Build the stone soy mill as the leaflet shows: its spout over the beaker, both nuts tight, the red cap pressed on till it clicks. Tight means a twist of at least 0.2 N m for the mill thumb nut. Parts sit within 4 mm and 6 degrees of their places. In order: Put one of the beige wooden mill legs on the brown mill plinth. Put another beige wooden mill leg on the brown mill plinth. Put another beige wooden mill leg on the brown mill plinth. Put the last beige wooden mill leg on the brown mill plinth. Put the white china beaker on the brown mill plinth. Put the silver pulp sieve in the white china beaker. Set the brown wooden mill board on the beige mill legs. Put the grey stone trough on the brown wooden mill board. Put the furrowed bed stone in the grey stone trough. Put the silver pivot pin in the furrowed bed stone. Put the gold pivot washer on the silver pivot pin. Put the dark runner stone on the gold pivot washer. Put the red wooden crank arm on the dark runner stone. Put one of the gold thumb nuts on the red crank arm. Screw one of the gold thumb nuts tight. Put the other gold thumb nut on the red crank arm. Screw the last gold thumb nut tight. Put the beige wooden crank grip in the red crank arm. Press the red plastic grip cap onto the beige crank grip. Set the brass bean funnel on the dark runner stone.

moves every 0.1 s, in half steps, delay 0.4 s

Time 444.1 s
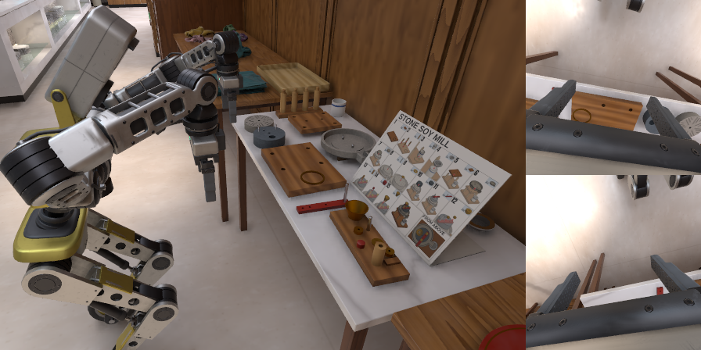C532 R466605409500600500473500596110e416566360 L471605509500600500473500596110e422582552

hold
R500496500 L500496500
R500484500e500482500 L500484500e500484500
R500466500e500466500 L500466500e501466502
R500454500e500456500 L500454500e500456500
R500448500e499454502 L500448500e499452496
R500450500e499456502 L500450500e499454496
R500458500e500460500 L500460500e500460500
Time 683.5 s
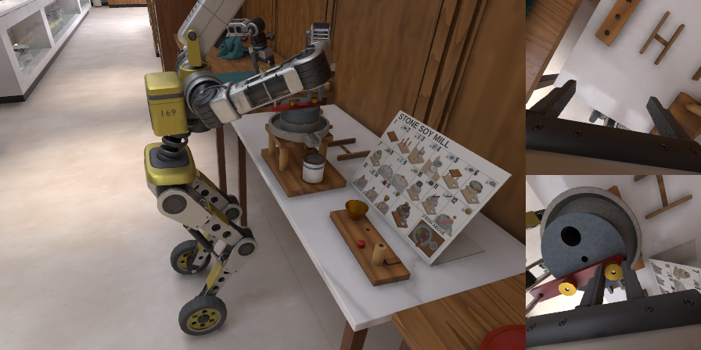C532 R543604539500600500600500499026e528558469 L502612634520597516561500421110e429569661

R500500500499612498500
R500500500500612500500
R500500500500610500500e485472504
R500500500500610500500
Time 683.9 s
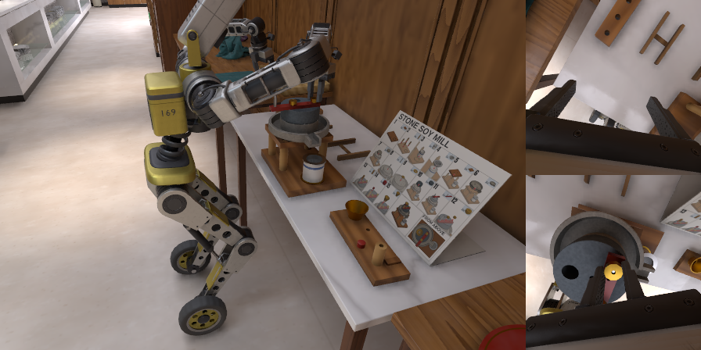C532 R543604539500600500574500432026e526553470 L502612634520597516561500421110e429569661

R500500500500610500500
R500500500500610500500
R500500500500612500500
R500500500500612500500e476470510
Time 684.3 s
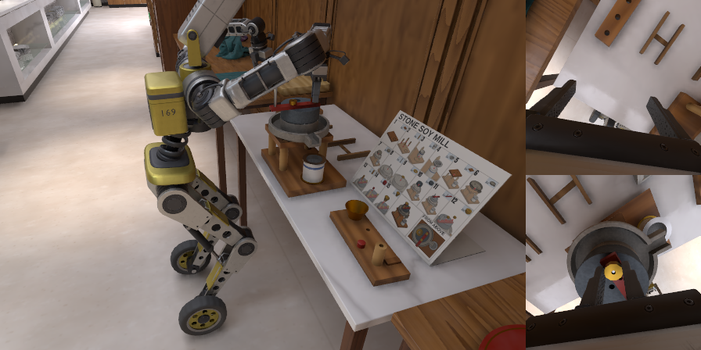C532 R544604539500600500488500401026e523548470 L502612634520597516561500421110e429569661

R500500500500610500500
R500498500500602500500
R500498500500564500500
R500498500500522500500
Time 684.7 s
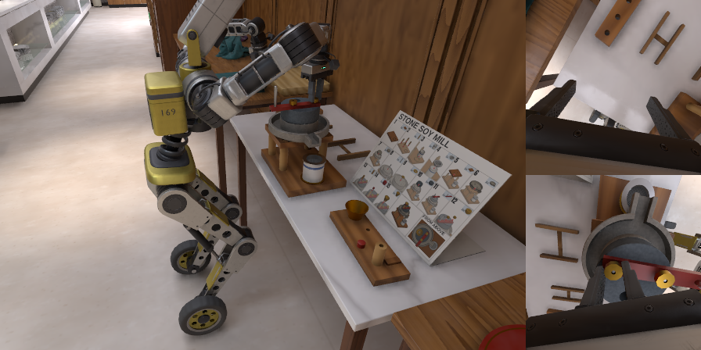C532 R543604539500600500417500444026e520543471 L502612634520597516561500421110e429569661

hold
hold
R500498500500500500514
R500498500500500500510
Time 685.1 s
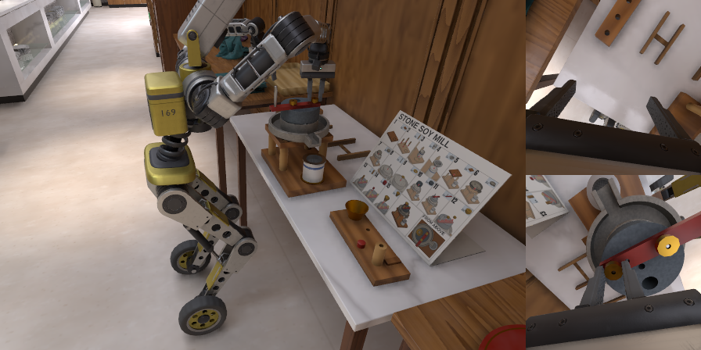C532 R543604539500600500400500500026e515538473 L502612634520597516561500421110e429569661

hold
hold
R500502500498474501500
R500502500498430501500
R500500500500398500500
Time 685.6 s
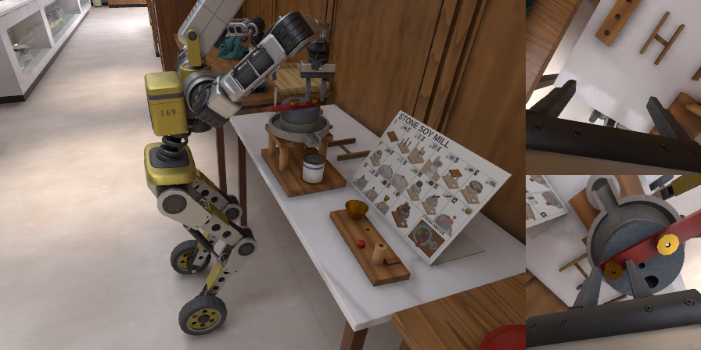C532 R543604539500600500400500500036e515538473 L502612634520597516561500421110e429569661

R502500501500388500500
R501500502500388500500
R501500502500388500500e517522493
R500502500500388500500
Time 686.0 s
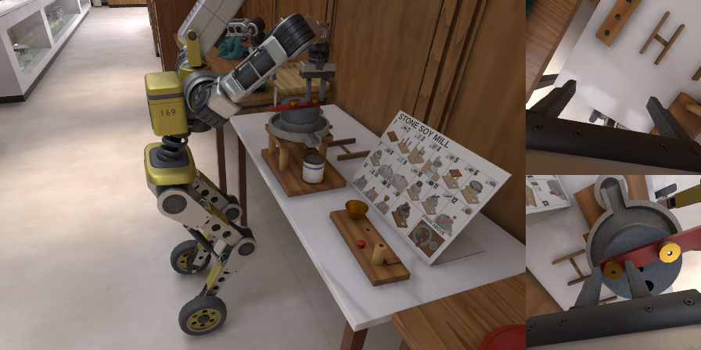C532 R543604539500600499401500485036e517540473 L502612634520597516561500421110e429569661

R498502501500388500500
R498500501500388500500
R500500500500388500500e512520499
R500500500500388500500
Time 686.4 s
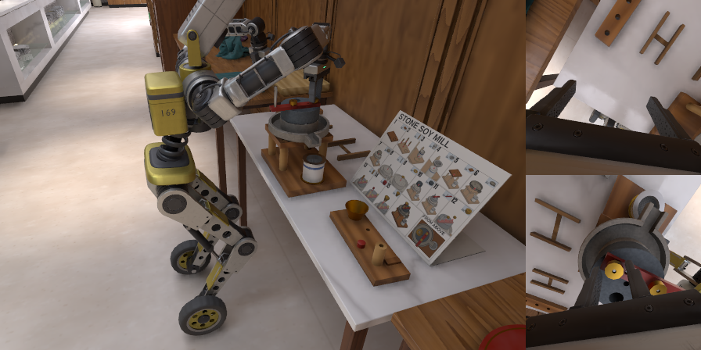C532 R544604539500600500455500411036e521546471 L502612634520597516561500421110e429569661

R498500501500388500500
R498500501500388500500
R500500500500388500500e508516500
R500500500500388500500
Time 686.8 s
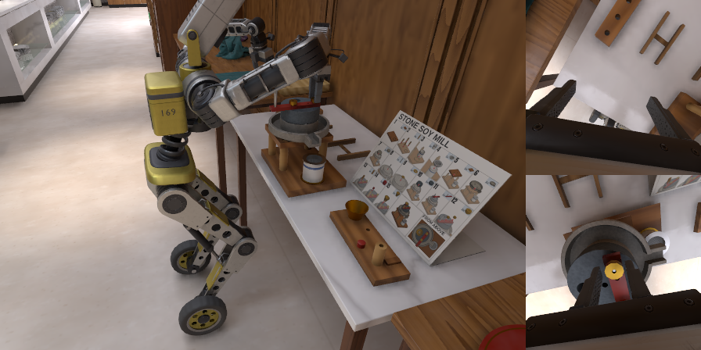C532 R543604539500600500538500407036e525551470 L502612634520597516561500421110e429569661

R498500501500388500500
R499500498500388500500
R499500498500388500500
R500500500500388500500e506514500
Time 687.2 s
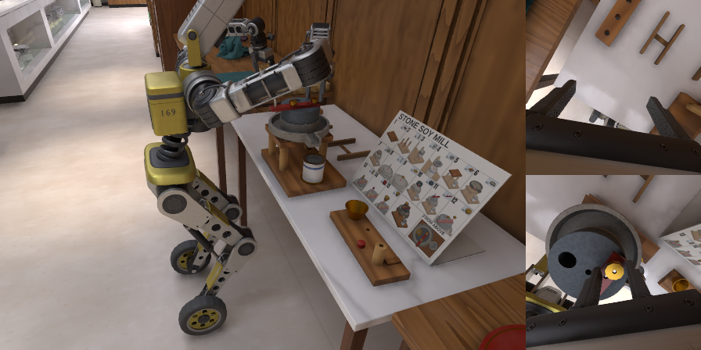C532 R543604539500600500591500458036e527556469 L502612634520597516561500421110e429569661

R500502500500388500500
R500500500500388500500
R499500498498388501500
R499500498500412500500
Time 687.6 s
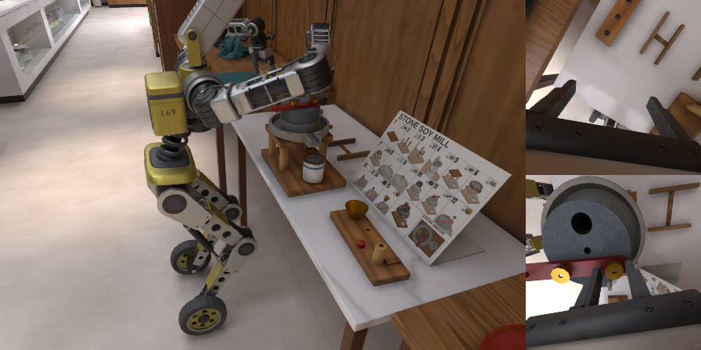C532 R543604539500600500586500550036e530561469 L502612634520597516561500421110e429569661

R500500500500458500500
R500500500500490500464
hold
hold
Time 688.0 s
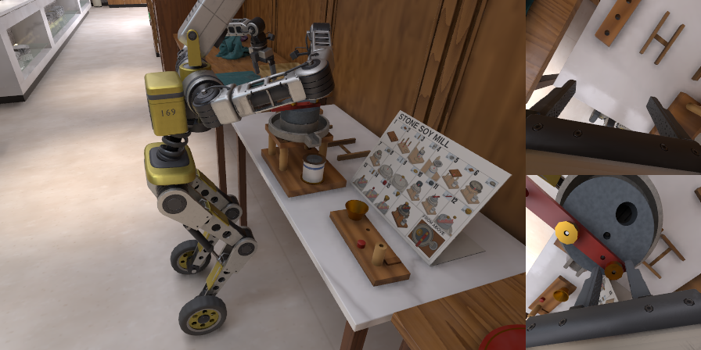C532 R543604539500600500529500596036e531564470 L502612634520597516561500421110e429569661

hold
R500500500500526500500e496488499
R500500500500568500500
R500500500499598498500
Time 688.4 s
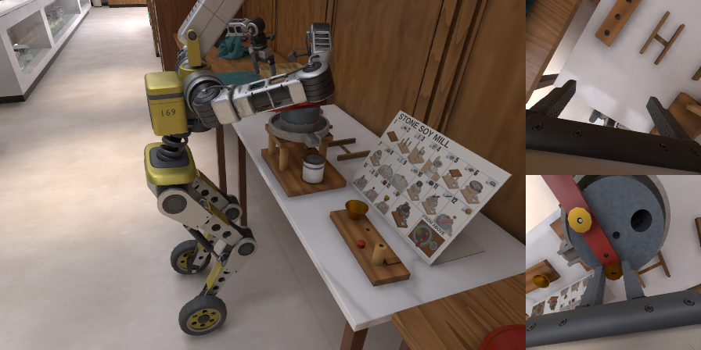C532 R543604539500600500500500600026e532565470 L502612634520597516561500421110e429569661

R500500500500606500500
R500500500500606500500
R500500500500608500500e492480500
R501500502500608500500
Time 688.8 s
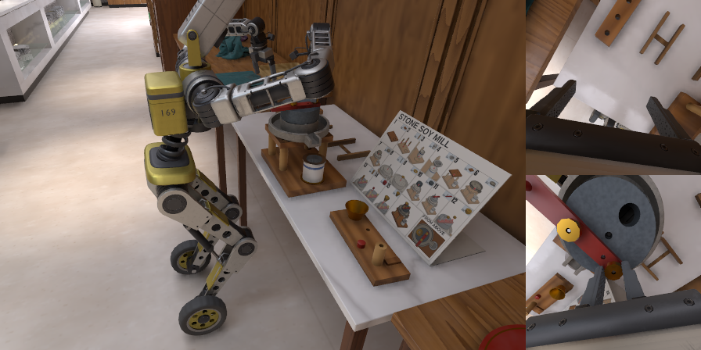C532 R543604539500600500533500594026e531564469 L502612634520597516561500421110e429569661

R501500502500608500500
R500500500500608500500e490478501
R500500500500608500500
R500500500500608500500
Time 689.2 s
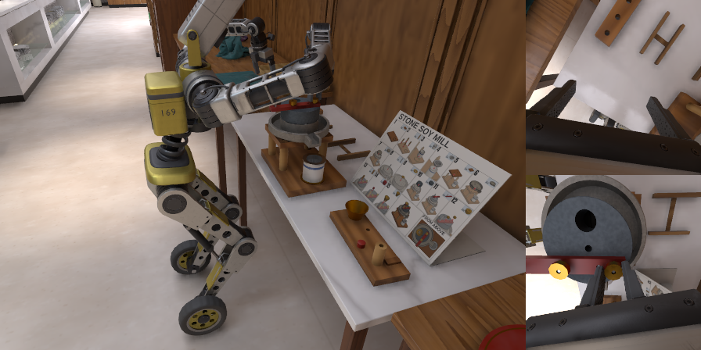C532 R543604539500600500587500549026e529560469 L502612634520597516561500421110e429569661

R500500500500606500500
R501500502500606500500e486476504
R501500504500608500500
R502500506500608500500
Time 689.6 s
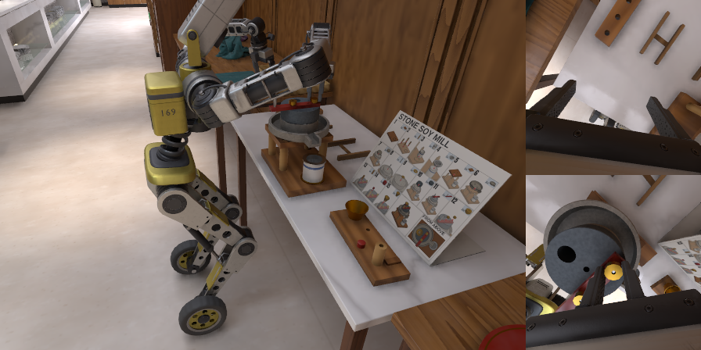C532 R543604539500600500595500470026e527556469 L502612634520597516561500421110e429569661

R502500508500608500500
R500500508500584500500
R499500504502540499500
R499500504502510499500
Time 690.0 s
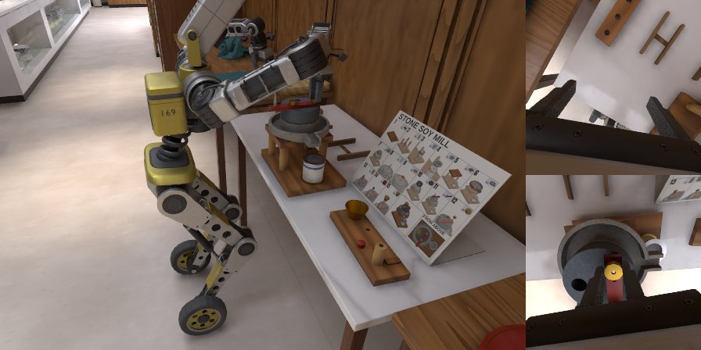C532 R544604539500600500533500406026e525551470 L502612634520597516561500421110e429569661

hold
hold
R499500504502522499500
R502500506502538499500e492488502
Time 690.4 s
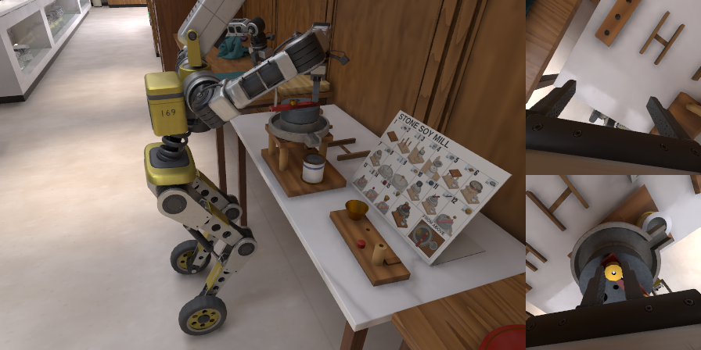C532 R544604540500600499486499401025e523548471 L502612634520597516561500421110e429569661

R502500506502528499500
hold
hold
R501500504504502499515
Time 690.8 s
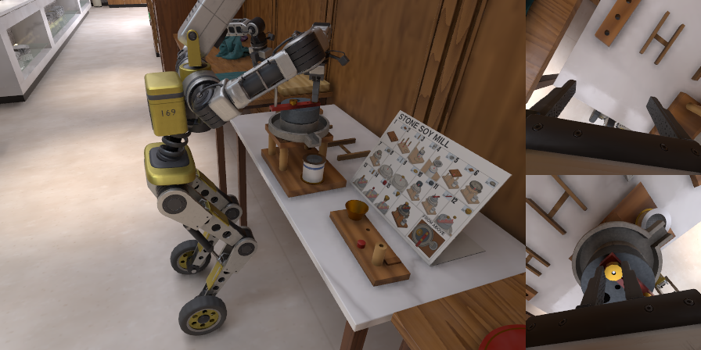C532 R544604540500600499476499403025e523548471 L502612634520597516561500421110e429569661

R501500502
R500500500
R499496498500500500510
R503472495
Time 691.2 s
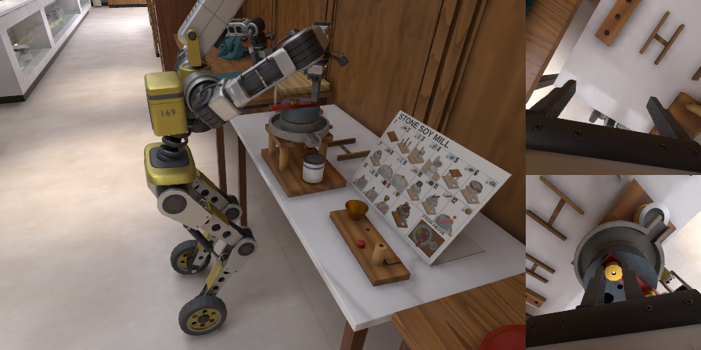C532 R544604540500600499468499405025e522547472 L502612634520597516561500421110e429569661

R509450485500502500500
R527460447499510498500
R546486407497520497500
R554514391495526497500
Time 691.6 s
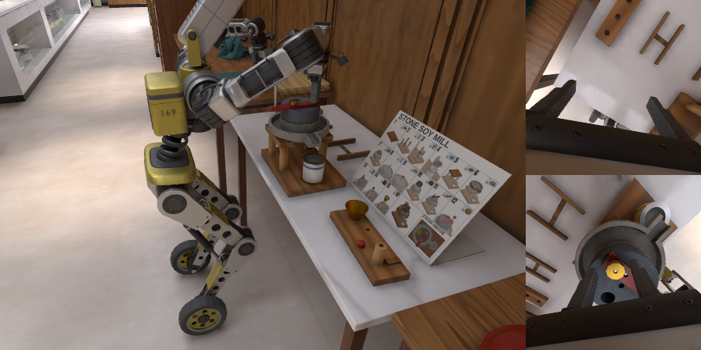C532 R544603540500600500467500405050e522547471 L502612634520597516561500421110e429569661

R550532390493530496500e487520433
R544544391493532496500e485522436
R542546392495532495500
R539548390493532496500
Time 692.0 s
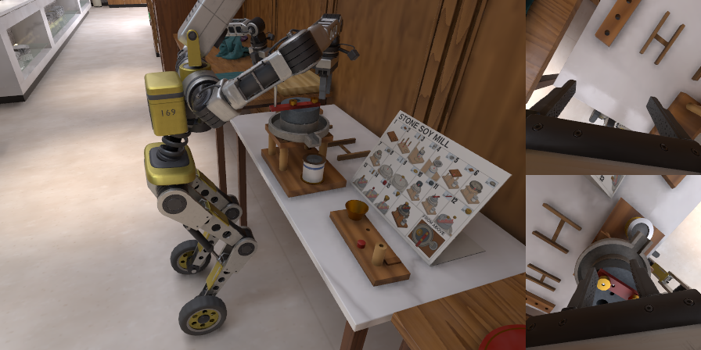C532 R551597525502600498458499409050e520546463 L502612634520597516561500421110e429569661

R536548391493532496500
R533548390493532496500e485550442
R531548389492532494500e485560444
R526550388492534494500e480556447
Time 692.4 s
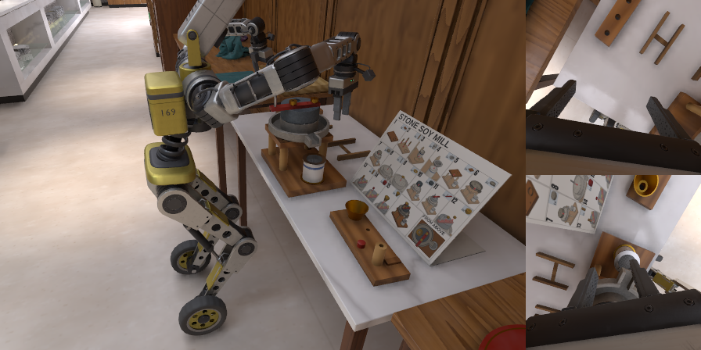C532 R561606501504600493437497422050e517552448 L502612634520597516561500421110e429569661

R524548386493532496500
R520548387495532495500e477550459
R516548388495532495500
R513548385493532496500
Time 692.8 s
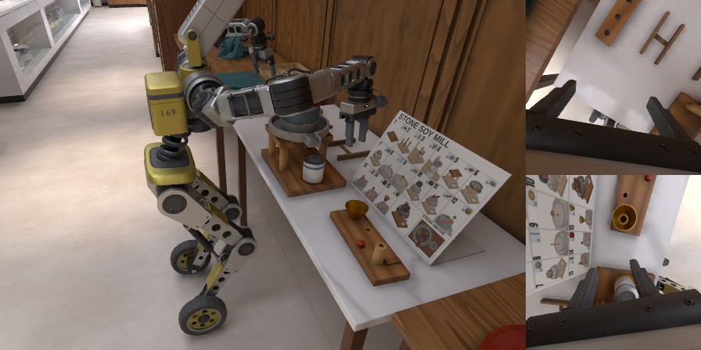C532 R568617477505599487420496441050e513563436 L502612634520597516561500421110e429569661

R511546385492532494500
R507548384493530496500
R505548385495526495500
R501546386495524495500
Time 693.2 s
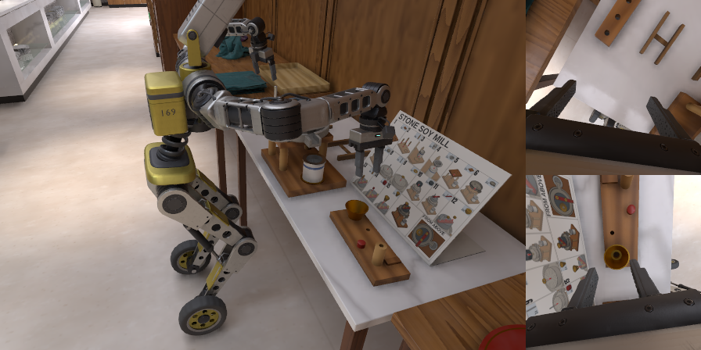C532 R572628451504598482407497463050e508574426 L502612634520597516561500421110e429569661

R500544390495522497500
R499536411495516497500e492522492
R498526436497510497500
R500512467
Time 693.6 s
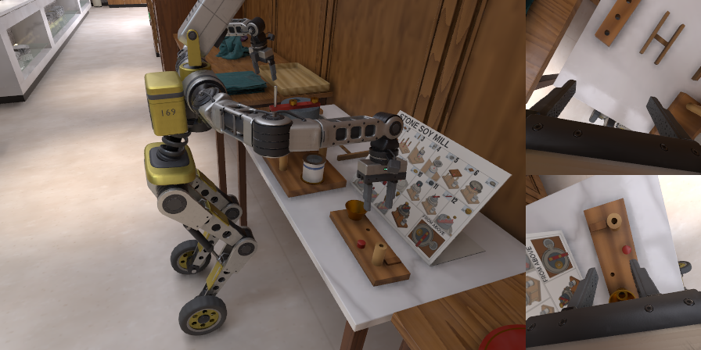C532 R573638426503597477401499484050e503580421 L502612634520597516561500421110e429569661

R502502491499502498500
hold
hold
hold
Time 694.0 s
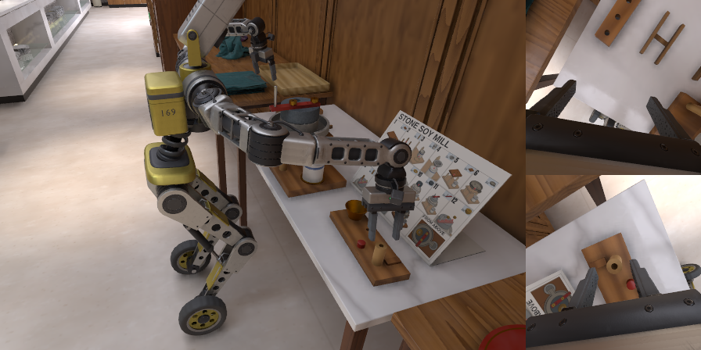C532 R573646408501597474400500495050e500585419 L502612634520597516561500421110e429569661

hold
hold
R501502502
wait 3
R500524500
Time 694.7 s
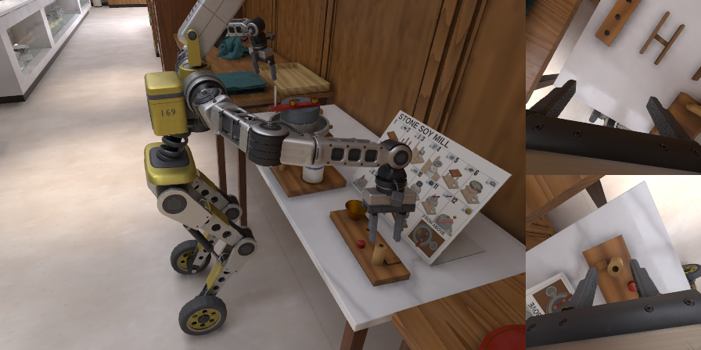C532 R573646408502597474400501496050e500585419 L502612634520597516561500421110e429569661

R499548498501500502500
R499558498
R500556500
R500544500
R500528500
